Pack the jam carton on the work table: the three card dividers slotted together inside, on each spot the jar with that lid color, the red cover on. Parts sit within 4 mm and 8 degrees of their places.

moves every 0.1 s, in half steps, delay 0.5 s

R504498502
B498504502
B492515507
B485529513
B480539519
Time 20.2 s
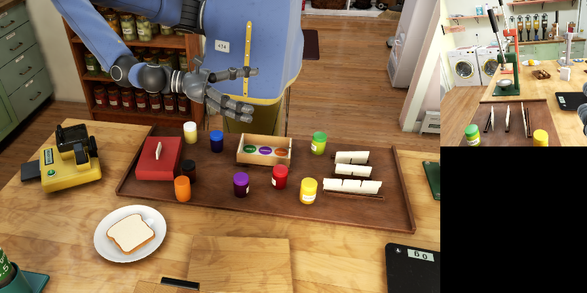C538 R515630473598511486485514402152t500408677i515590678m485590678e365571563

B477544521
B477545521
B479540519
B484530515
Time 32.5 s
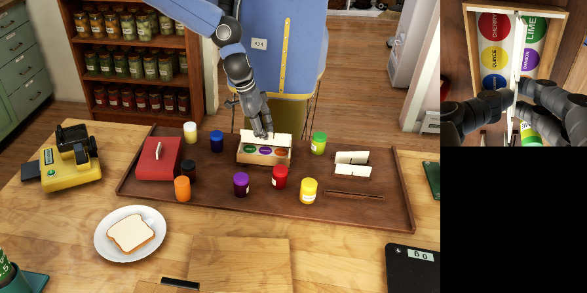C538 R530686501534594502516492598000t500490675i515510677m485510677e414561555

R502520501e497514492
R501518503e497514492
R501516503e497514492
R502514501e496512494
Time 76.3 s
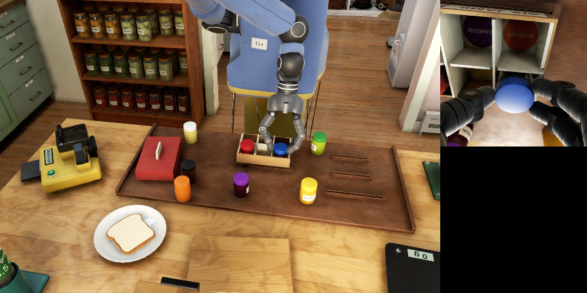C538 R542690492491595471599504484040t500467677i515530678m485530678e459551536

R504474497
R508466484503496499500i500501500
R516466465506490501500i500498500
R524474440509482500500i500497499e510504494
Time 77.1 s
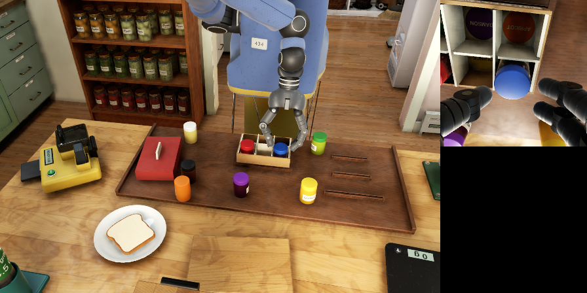C538 R544684488493596473599504487050t500463677i515537679m485535678e458549538

R532500415509476496500e541530469
R528504429506480496500
R522508444504484497500
R516512463503488499500
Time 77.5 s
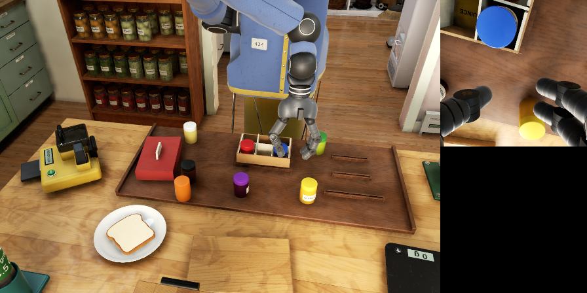C538 R551682469497598482600504507049t500463677i515535678m485535678e465553534

R509512482501494498500
hold
R502500501
hold
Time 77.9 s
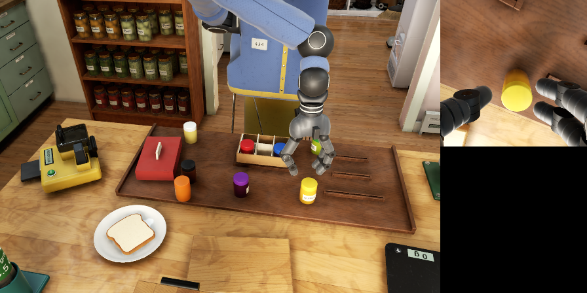C538 R556683454501599489598501521049t500463677i515535678m485535678e472557529

hold
R502510501
R502522501
R502526501
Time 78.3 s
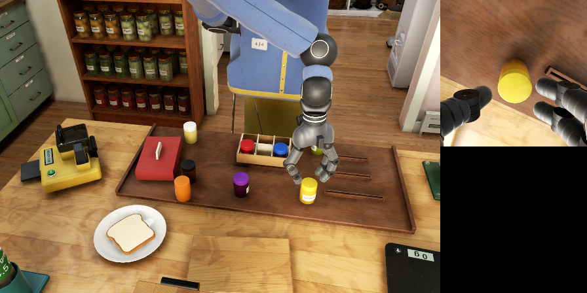C538 R558685450503599490597500525049t500463677i515535678m485535678e475560526

R502522501
R503512504
hold
hold
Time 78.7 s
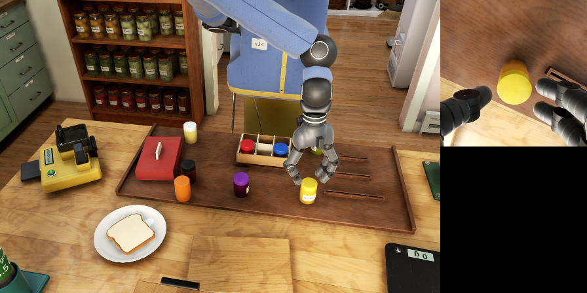C538 R558688451503599490597500525049t500463677i515535678m485535678e474562525

hold
Rt500505500i500496500m500496500
Rm500495500
Rt500506500i500495500m500495500
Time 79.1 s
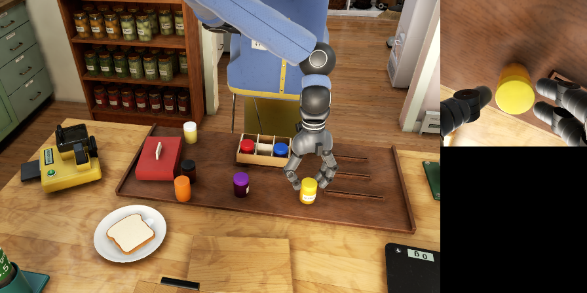C538 R558691451503599490597500525049t500463677i515535678m485535678e474564524

Rt500506500i500496500m500495500
Rt500502500i500496500m500495500
Rt500500499i500501500m500499500
Rt500505498i500497499m500497499
Rt500511497i500494498m500494498
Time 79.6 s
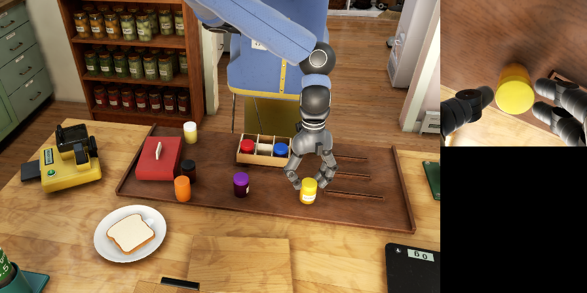C538 R558691451503599490597500525043t500467677i515532678m485533678e474564524

R502496501
R502482501499500502500t500509498i500494499
R501462503m500493498e508480511
R499436511500498500500t500509498i500493499e500464522
R493416519500492500500t500510497i500492498m500492498e489454530
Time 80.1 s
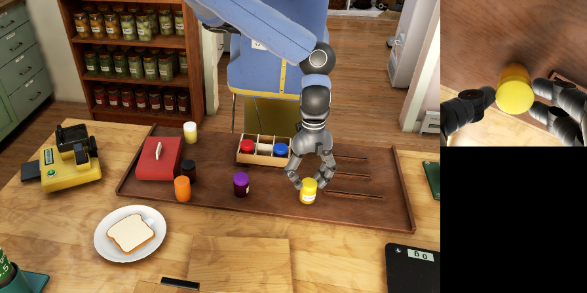C538 R558691451503599490597500525038t500469676i515530678m485529678e474564524

R480414535500484500500t500511497i500491498m500491498e475450539
R470422550502476501500e461450545
R462442561502470501500t500512496m500490497e451456547
R456460568502466501500e442462547
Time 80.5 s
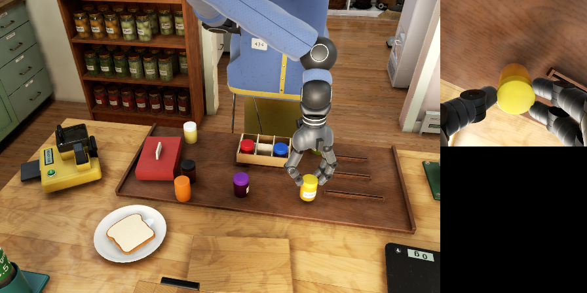C538 R557684451502599489597500526036t500471677i515530678m485529678e474559527

R455478571502464501500e440474543
R456488572502462501500e439480541
R456496572502464501500e441484540
R456500572503464499500e441486540
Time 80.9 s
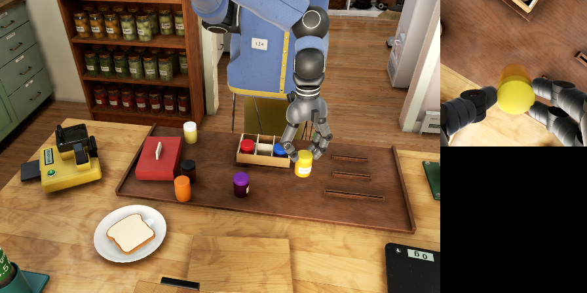C538 R551668461504599490591501542036t500471677i515529678m485529678e465547538

R456506572503464499500e440490539
R455512569500466500500e442498533
R465526554500472500500e454508519
R477536540502480501500e469514504
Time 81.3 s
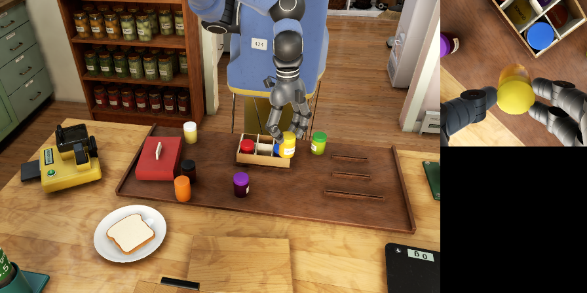C538 R540665477506599491576501565035t500471676i515529678m485529678e451541548

R491536522502488501500e483516494
R498524508e492514489
R500510504e495510493
Re496506495
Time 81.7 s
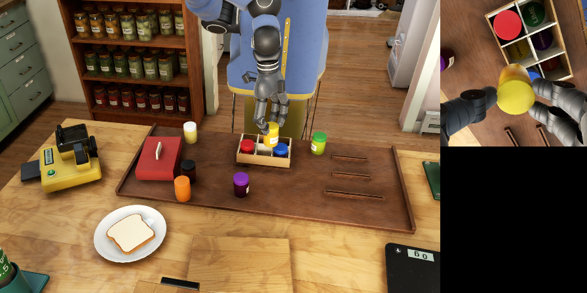C538 R531669491508599493557501582035t500471676i515529678m485529678e439540556

hold
R504496502
hold
hold
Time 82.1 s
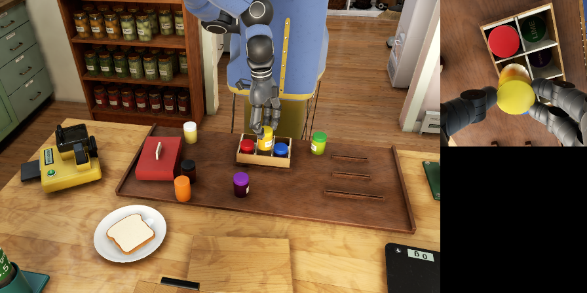C538 R529675494508599494552500585035t500471676i515529678m485529678e438542555

R503506499502500501500
R503514499504500502500
R503526499
R503532499e504518479
R502536501e504520479
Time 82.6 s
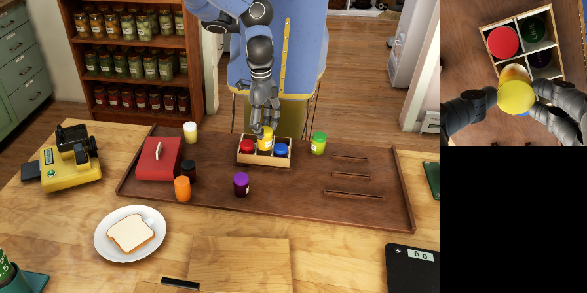C538 R529675494508600494552500585035t500471676i515529678m485529678e437542555

R503536504e501522480
R503530504500500500500e500522482
R502522501e498518486
R502516501e497514487
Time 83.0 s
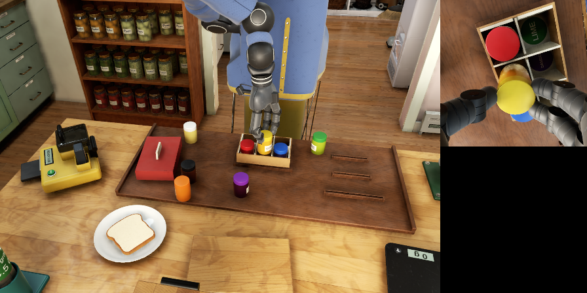C538 R529681493508600496552499585035t500471676i515529678m485529678e439545551

R502510501i500490497e498510490
hold
R503498504
hold
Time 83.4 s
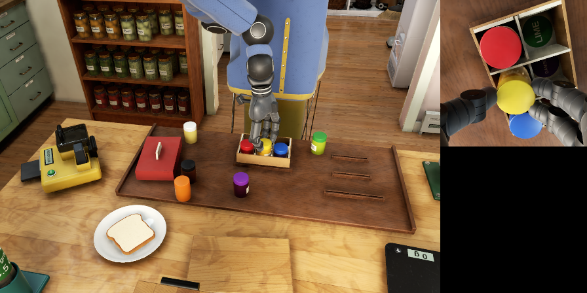C538 R529688494507600497552499585035t500471676i515529678m485529678e439548548

hold
R502500501t500509498i500493498m500493498
Rt500503499i500498499m500498499
Rt500499500i500501500m500501500
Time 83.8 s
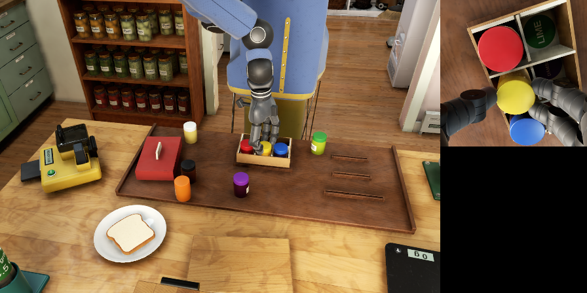C538 R529690494508600496552499585035t500471676i515529678m485529678e439549546

Rt500498500i500502500m500502500
Rt500497500i500503500m500503500
Rt500496500i500504500m500504500
Rt500495500i500504500m500504500
Ri500502500
R504494502m500501500
R504482502
R507470504
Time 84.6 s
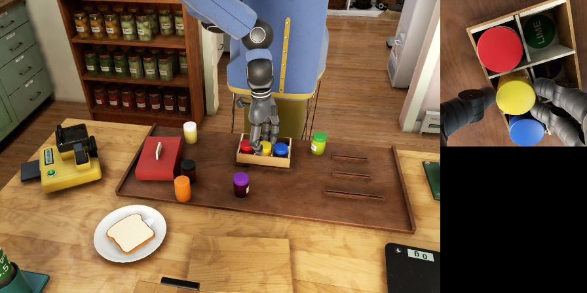C538 R529690494508600496552499585041t500468676i515532678m485532678e439550546

R525464508496506498500
R546464515495510497500
R572472521493514496500e533486497
R592482527489518495500e547488488
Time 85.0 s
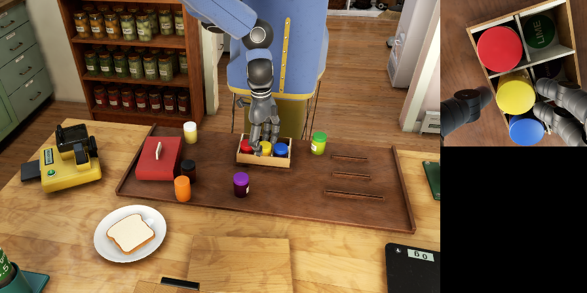C538 R529689494508600496552499585048t500464677i515535678m485535678e439549547

R601490531488522494500e552494482
R603494532488522492500e557498477
R598498532488520492500e559500476
R595502530488518492500e564500476
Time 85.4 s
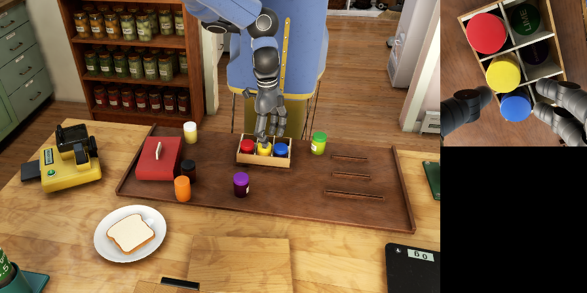C538 R536683496509599493557501582048t500464677i515535678m485535678e440546548

R585506528489516490500e561502477
R568508521493514492500
R544512516496510495500
R525514508497504496500
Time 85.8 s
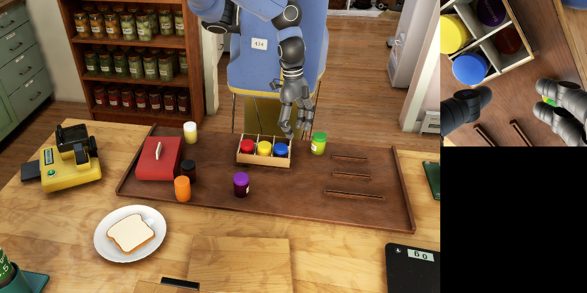C538 R558681502512598482569505572048t500464677i515535678m485535678e453543545

R512508504
R504502502
hold
hold
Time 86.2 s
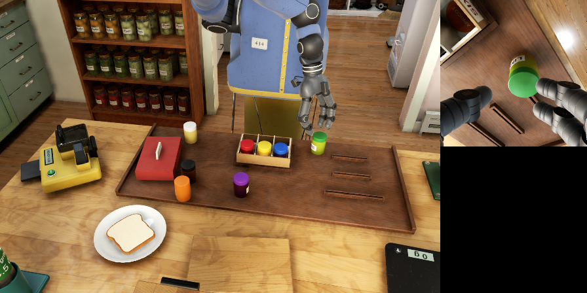C538 R575683507514595474578505562048t500464677i515535678m485535678e470543540

R504506502
R502516501
R502522501
R503522499498502499500
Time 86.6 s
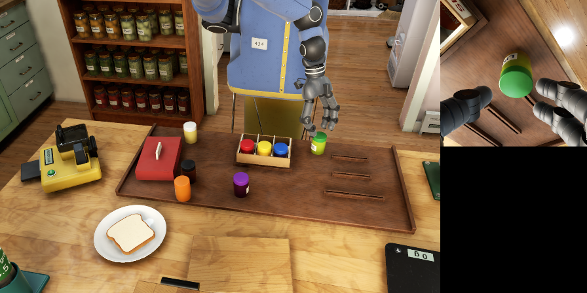C538 R576685508516595473578505562048t500464677i515535678m485535678e471544539

R504520502
R503514504e505508494
R504506502
hold
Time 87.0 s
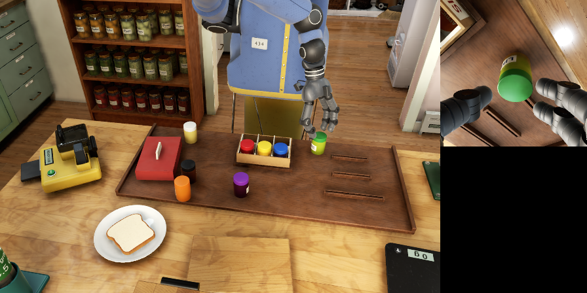C538 R576687508516595473578504562048t500464677i515535678m485535678e471546537

R502500501
hold
hold
hold
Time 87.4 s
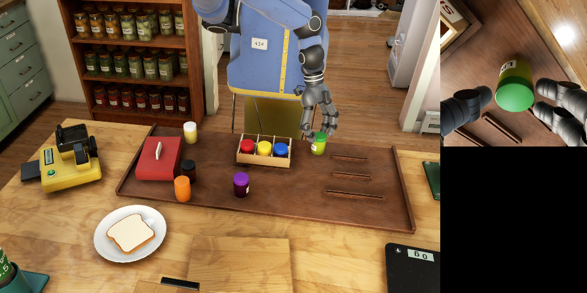C538 R576691508516595473579504561048t500464677i515535678m485535678e473548535

Rt500505500i500496500m500495500
hold
Rt500505500i500496500
Rt500505500i500496500m500495500
Rt500499500i500496500m500495500
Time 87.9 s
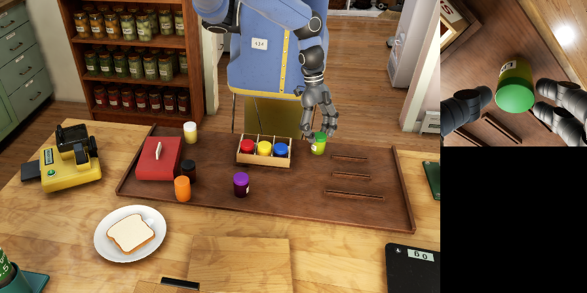C538 R576692507516595473579504561048t500464677i515535678m485535678e473548535

Rt500499500i500501500m500499500
Rt500505498i500498499m500498499
Rt500511497i500495498m500496498
Rt500514496i500491498m500492498
Rt500512497
R502488501m500491498
R501472503
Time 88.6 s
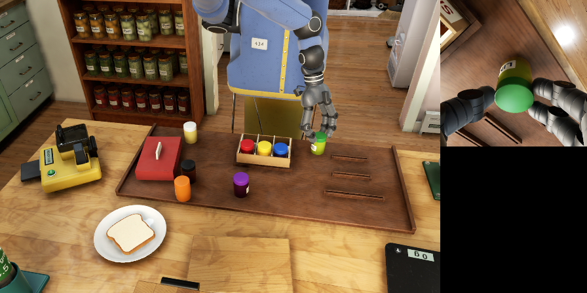C538 R576692507516595473579504561038t500469676i515530677m485529678e473548535

R494452504
R480434503e463466537
R458428503500502500500e444464548
R432438506500504500500e422472552
R411458506502504501500e407486549
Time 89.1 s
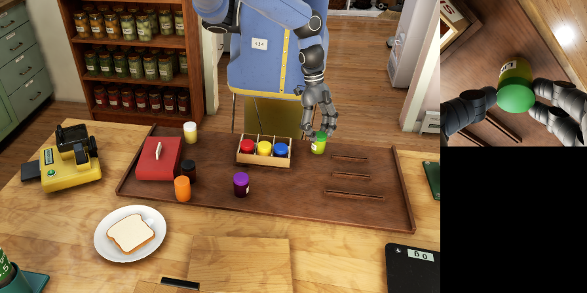C538 R576690507516595473579504561036t500471676i515530678m485529678e472548536

R402474506502504501500e402498546
R400486507500506500500e401506544
R397494508499506502500e405510546
R397498508501506503500e406514548
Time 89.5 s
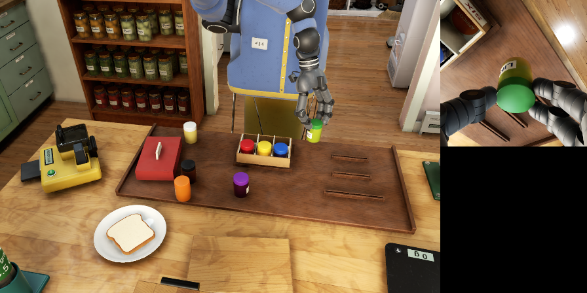C538 R569677508516595472580505560036t500471676i515530678m485529678e464541544

R402498508502506501500e406518551
R409500507500506500500e417522547
R423506505499504502500e431522539
R446510504e451520525
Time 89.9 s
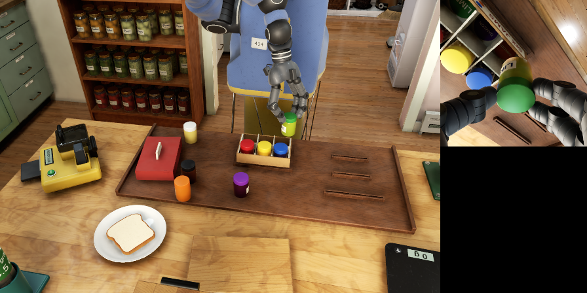C538 R543672509515595472582504557036t500471676i515530678m485529678e437539557

R470512502501502503500e470516510
R486510502e484512501
R497504501e493506501
Re495502502
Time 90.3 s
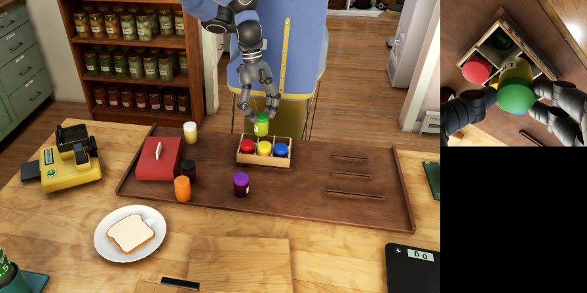C538 R525673510514595471584504554036t500471676i515530678m485529678e422542566

hold
hold
R501510503
R500526500501500498500
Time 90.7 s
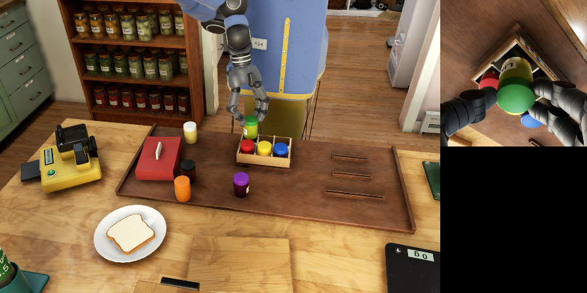C538 R518676510513595472585504553036t500471676i515530678m485529678e415546569

R500538500
R500542500e496526473
R503538504e501522476
R504534505500500500500e498524479
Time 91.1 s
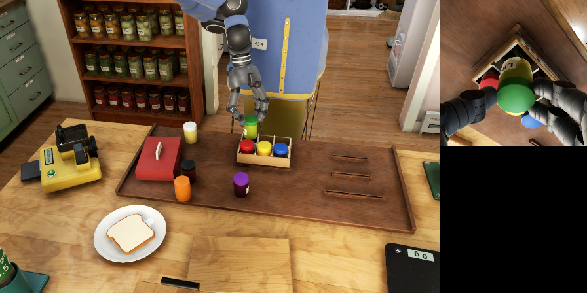C538 R518676511513595471585505553036t500471676i515530678m485529678e415546569

R503524504e497520485
R502514501
R504506502
hold
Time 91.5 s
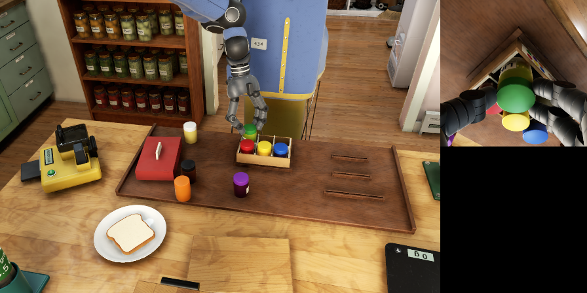C538 R517685510514595472585504553036t500471676i515530678m485529678e415550564

hold
Rt500508498i500494498m500493498
Rt500503499i500498499m500498499
R502498501t500499500i500501500m500501500
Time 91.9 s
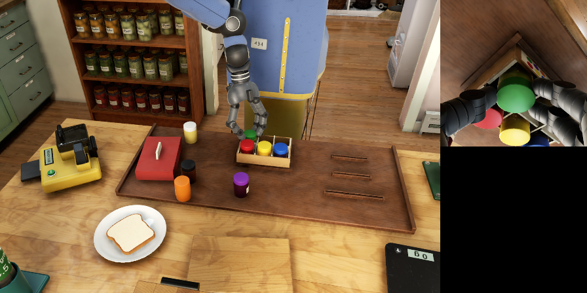C538 R517690510514595472585503553036t500471676i515530678m485529678e415554560

Rt500498500i500502500m500502500
Rt500497500i500503500m500503500
Rt500496500i500504500m500504500
hold
Ri500501500
R504496502t500498500
R504484502
R502470501i500500501
R501464498
R499466488
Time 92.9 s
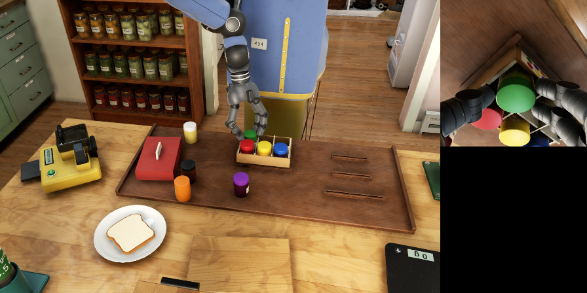C538 R517690510514595472585503553046t500465676i515534678m485534678e415554560

R496474464e495496509
R492480437e498504499
R488488418e499514488
R484492404e501520480
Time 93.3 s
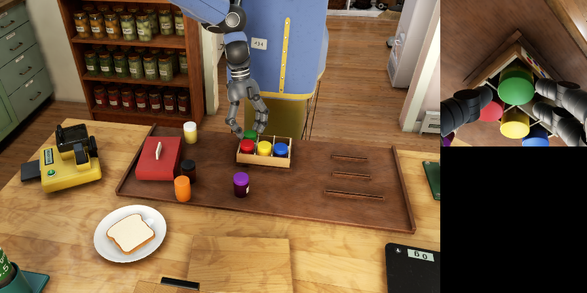C538 R517686510514595472585503553048t500464676i515535678m485534678e415552562

R482494399497500501500e504520475
R484496400e510520471
R485498402e514522469
R486498405e515522467
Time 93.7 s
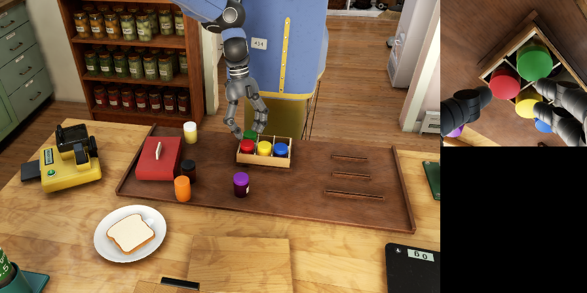C538 R515681497514595473585503553048t500464676i515535679m485534678e415552563

R487502415e514520469
R490508432
R492512458496502503500
R497514480
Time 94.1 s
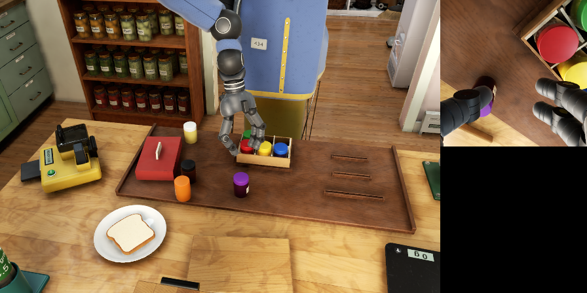C538 R512681477513595473584503553048t500464676i515535679m485534678e417554558

R501508494497500501500
R503500499
hold
hold
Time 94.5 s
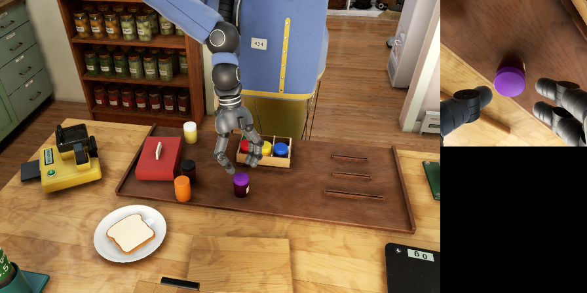C538 R509683460513595473585504553048t500464676i515535679m485534678e420558551

hold
hold
R504506502
R504516502
R503522504
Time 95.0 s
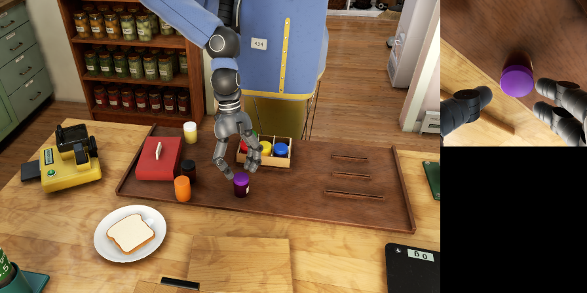C538 R508684458513595471585505553048t500464676i515535679m485534678e421560550

R503524504
R504520502
R504512502e501510494
R502504501e499504497
R502500501e496504498
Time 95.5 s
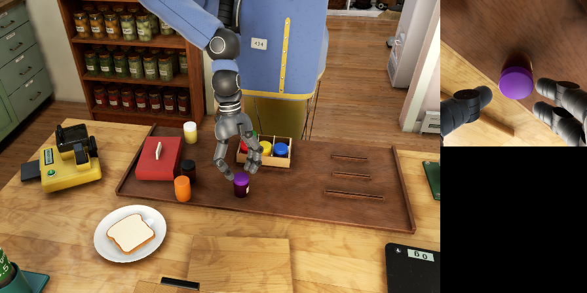C538 R508687458512595471585505553048t500464676i515535679m485534678e421562548

R502498501
hold
Rt500504500i500495499m500496500
Ri500494499m500495500
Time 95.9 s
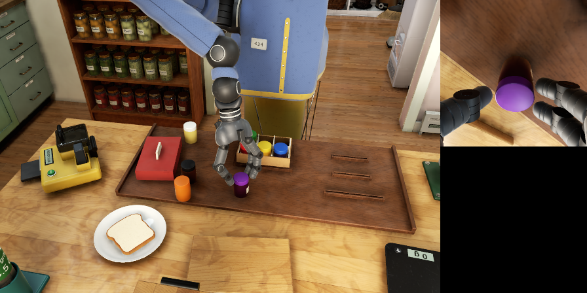C538 R508691458513595471585505553048t500464676i515535679m485534678e421564547

Rt500505500m500495500
Rt500504500i500495500m500495500
Rt500501500i500501500m500495500
Ri500499500m500499500
Rt500505499i500497499m500497499
